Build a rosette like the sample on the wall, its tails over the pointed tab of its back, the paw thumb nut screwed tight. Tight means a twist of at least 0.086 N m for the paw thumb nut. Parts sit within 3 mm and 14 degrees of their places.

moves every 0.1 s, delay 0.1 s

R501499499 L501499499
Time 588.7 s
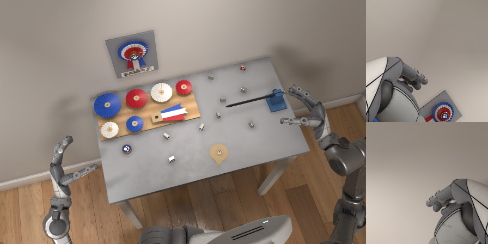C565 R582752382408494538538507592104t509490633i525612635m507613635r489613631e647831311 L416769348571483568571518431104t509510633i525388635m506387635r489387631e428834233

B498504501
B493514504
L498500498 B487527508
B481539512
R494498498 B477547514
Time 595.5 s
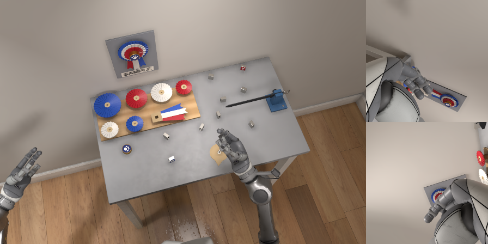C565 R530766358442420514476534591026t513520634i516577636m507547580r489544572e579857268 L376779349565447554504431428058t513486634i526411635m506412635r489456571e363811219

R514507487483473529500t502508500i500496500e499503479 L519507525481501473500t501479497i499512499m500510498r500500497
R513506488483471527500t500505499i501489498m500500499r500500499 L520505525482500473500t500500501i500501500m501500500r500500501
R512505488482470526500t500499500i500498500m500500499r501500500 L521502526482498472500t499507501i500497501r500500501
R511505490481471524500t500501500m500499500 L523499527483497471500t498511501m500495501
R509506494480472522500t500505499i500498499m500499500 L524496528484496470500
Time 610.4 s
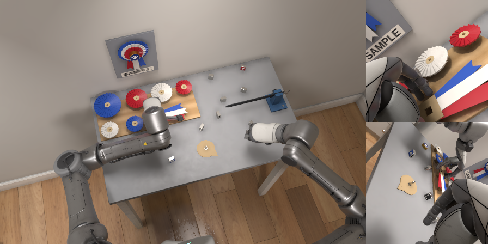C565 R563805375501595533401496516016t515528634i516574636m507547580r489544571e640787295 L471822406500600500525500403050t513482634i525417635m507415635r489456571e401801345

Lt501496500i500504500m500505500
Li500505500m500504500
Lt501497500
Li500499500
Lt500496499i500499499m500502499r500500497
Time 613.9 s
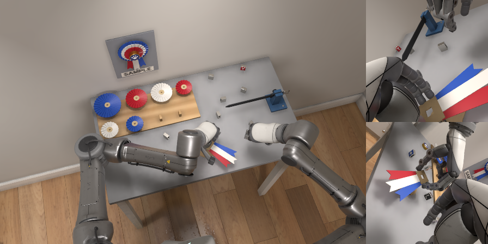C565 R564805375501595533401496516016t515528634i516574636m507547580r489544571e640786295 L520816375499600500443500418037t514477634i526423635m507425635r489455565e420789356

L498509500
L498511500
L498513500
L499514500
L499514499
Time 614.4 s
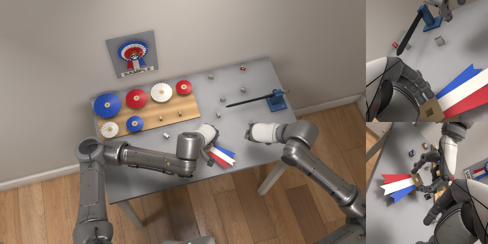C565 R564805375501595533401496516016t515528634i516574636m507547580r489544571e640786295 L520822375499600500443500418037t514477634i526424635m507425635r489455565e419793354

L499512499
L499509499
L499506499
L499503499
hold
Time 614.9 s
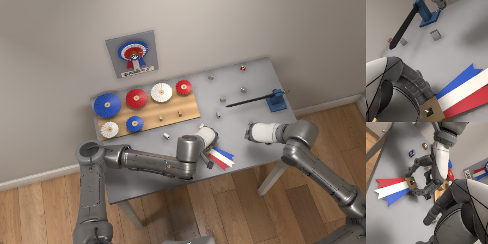C565 R564805375501595533401496516016t515528634i516574636m507547580r489544571e640786295 L520828375499600500443500418037t514477634i526424635m507425635r489455565e419797353

hold
hold
hold
L499499500
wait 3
Lt500498500i500501500m500502500
Lt500501500i500501500m500501500
Li500499500m500499500
hold
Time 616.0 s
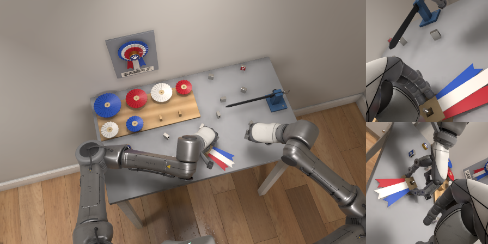C565 R564805375501595533401496516016t515528634i516574636m507547580r489544571e640786295 L520828376499600500443500418038t514478634i526423635m507424636r489455565e419797352

Lt500501500i500498500m500498500
Li500498500m500498500
Lt500502500i500497500m500497500
Li500497500m500496500r500501503
Lt500501500r500501504
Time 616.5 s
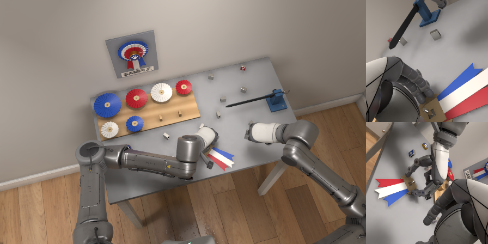C565 R564805375501595533401496516016t515528634i516574636m507547580r489544571e640786295 L520828376499600500443500418043t514480634i526420635m507421636r489455565e419797352

Lr500501505
Lr500500504
hold
hold
hold
L499493499t500501500i500498500m500498500
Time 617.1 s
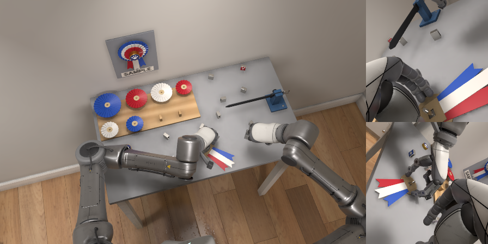C565 R564805375501595533401496516016t515528634i516574636m507547580r489544571e640786295 L520828376499600500443500418046t513481634i526419635m507419636r489456571e419797352

L499487499
L499483499i500498500
L499483499t500501500e502487505
L499488499
hold
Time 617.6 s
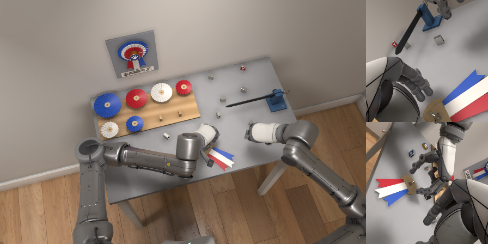C565 R564805375501595533401496516016t515528634i516574636m507547580r489544571e640786295 L520822375499600500443500418049t513482634i526417635m507417636r489456571e419793354

hold
hold
Lt500502501i500496500m500499500
Lt497515501i500481497m500489499r500500506
Lt495532497i500460489m500474495r498490529
Lt494548486i499453482m500452484r497451549
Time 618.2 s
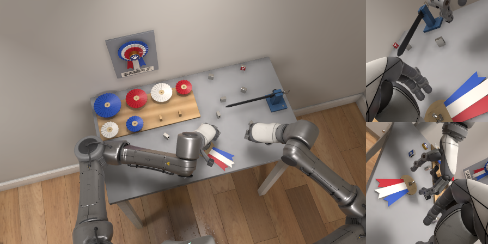C565 R564805375501595533401496516016t515528634i516574636m507547580r489544571e640786295 L520821375499600500443500418057t513486635i526411635m507414636r489456572e419792354

Lt495542481i499461480m500456481r496412534
Lr499413508
Li500491492m500488491r503447489
Li500497497m500493494r503482491
Lt500503496m500496497r502494496
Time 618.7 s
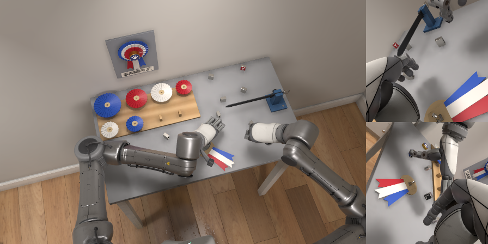C565 R564805375501595533401496516016t515528634i516574636m507547580r489544571e640786295 L520821375499600500443500418104t506536619i525359613m507362616r486363613e419792354

Lt500501498
hold
L498494500501500500500t500499501i500503504m500503504r500504504
L496486501t501494504i500507507m500507507r500508507
L489479503502500498500t501492508i500510510m499510509r500510510
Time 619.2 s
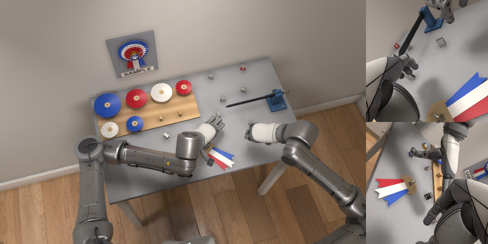C565 R564805376501595533401496516016t515528634i516574636m507547580r489544571e640786295 L519819376499600501443500418104t506538615i525359614m507359615r488359611e419791355

L479475507504501496500t501489509i500511509m500511509r500511509
L468478511507501495500t501489508i500511509m500511509r500511509
L458483514510501494500t501489505i500507505m500510508r500506504
L453488516513501494500t501492503i500505504m500505504r500505504
L451493518514501495500t500497502i500501501m500501500r500503502
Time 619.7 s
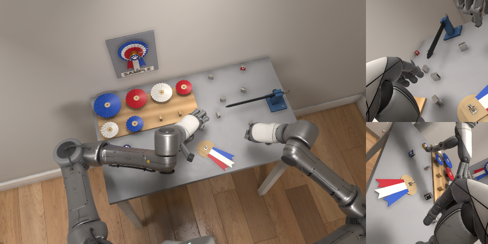C565 R563805375501595533401496516016t515528634i516574636m507547580r489544571e640786295 L507809381506599512443513419104t507524626i525373626m507374628r488374623e404788351

L451497518513501497500t498501500i500506503m500502500e449502469
L452499518510501499500t499507496i500502501m500502501
L452500519507500502500t500501498i500503502
L452500520504500503500t500500499
L453500520502501504500t501496501
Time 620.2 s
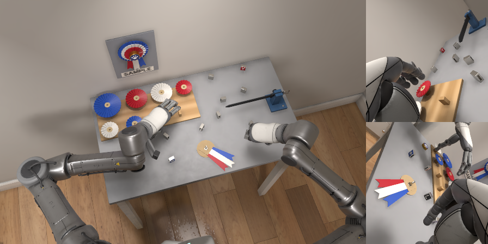C565 R563805375501595533401496516016t515528634i516574636m507547580r489544571e640787295 L478807393509594533441532425104t507523627i525378629m507378630r488377625e377788334

L453499520501501504500t500492503i500505502m500503501
L452499521498500504500t499483505i500510503m500506501
L453498521494500503500t500499500i500499499m500499500
L453498522489501502500
L453499523486501501500t499508497
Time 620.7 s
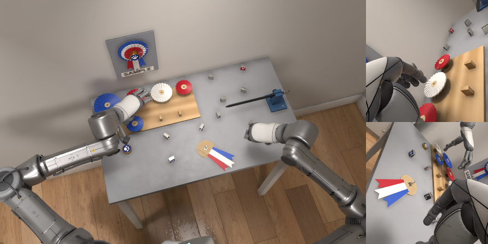C565 R563805375501595533401496516016t515528634i516574636m507547580r489544571e640787295 L451807405504596527438523425104t509513630i525383631m507380630r488377625e363776322

L453499523484501500500
L453500522483501499500
L458504519486501497500
L465509515490501497500
L475512510495501499500e505503507
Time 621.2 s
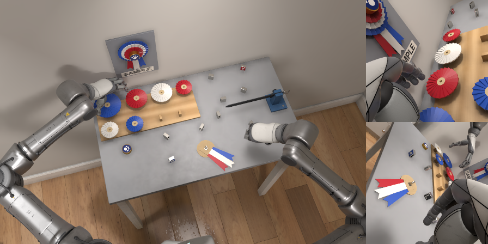C565 R563805376502595533401496516016t515528634i516574636m507547580r489544571e640787295 L427809416507600499436504423104t508519628i525378629m507377630r488377625e361763322

L487514505498500500500e503503504
L495511502
L499505500
hold
R500499499
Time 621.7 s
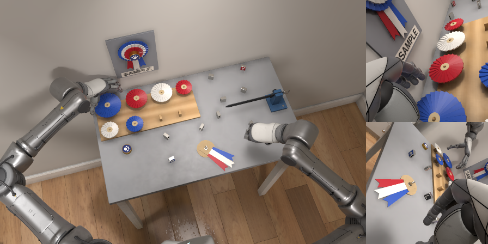C565 R563805376502595533401496516016t515528634i516574636m507547580r489544571e640787295 L421814418508600496436502423104t508519628i525378629m507377630r488377625e362764323

hold
hold
L500506498
L500513498
L500515499
L500515499
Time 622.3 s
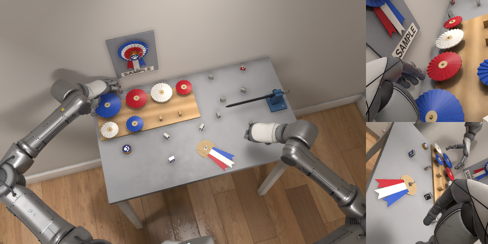C565 R563805376502595533401496516016t515528634i516574636m507547580r489544571e640787295 L422816418508600496436502423104t508519628i525378629m507377630r488377625e362766323

L500512499
L500509499
hold
hold
L501499499
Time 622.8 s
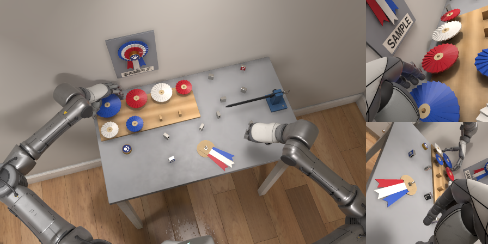C565 R563805376502595533401496516016t515528634i516574636m507547580r489544571e640787295 L421823418508600496436502423104t508519628i525378629m507377630r488377625e362769323

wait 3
Lt500497502i500502501m500504502r500503502
Lt501493504i500505503m500508504r500507504
Lt501490505i500508505m500511505r500510506
Lt501490504i500510505m500510503r500511504
Lt500500501i500509504m500504502r500504502
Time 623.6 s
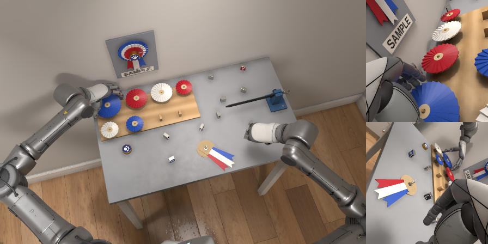C565 R563805376502595533401496516016t515528634i516574636m507547580r489544571e640787295 L422823418508600496436502423104t508513631i525383632m507385634r488383629e362769323

Lt500504498i500504502m500498500r500504500
Lt500501499i500497499m500502501r500504500
Lt500492501i500498499m500504500
L500498499t501488503i499501500m500505501
L500495498t501489503
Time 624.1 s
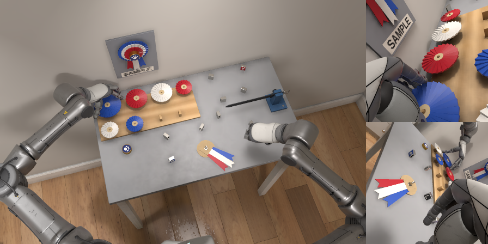C565 R563805376502595533401496516016t515528634i516574636m507547580r489544571e640787295 L422823418508600496436502423104t508515630i525388635m507389635r488391631e362769323

L500490499t501490503r500502501
L500485499t501490503i500499499
L500486499t501490504
hold
L500497499
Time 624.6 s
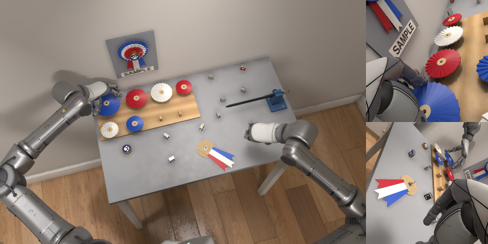C565 R563805376502595533401496516016t515528634i516574636m507547580r489544571e640787295 L421818418508600496436502423104t508513631i525388635m506389636r488391631e362766322

hold
hold
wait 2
L501498499
hold
hold
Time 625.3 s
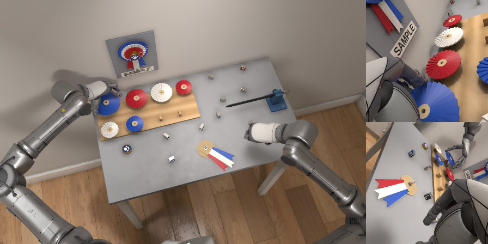C565 R563805376502595533401496516016t515528634i516574636m507547580r489544571e640787295 L421818418508600496436502423104t509510632i525388635m506389636r488391631e362766322

hold
L505492497
L511485494
L521484489500501500500
L531487485t500494501i499500500m500505500
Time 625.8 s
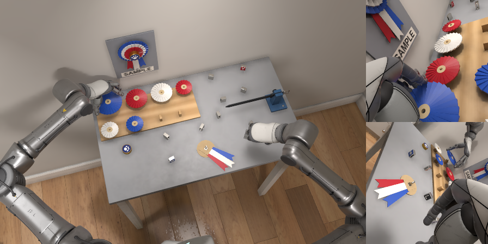C565 R563805376502595532401496516016t515528634i516574636m507547580r489544571e640787295 L424815417508600496436502423104t509510632i525388635m506389636r488391631e362765323

L539491482499502500500
L544495479499503500500
L547498478500503500500e510504512
L548499478500503499500e512504514
L548499477500503499500
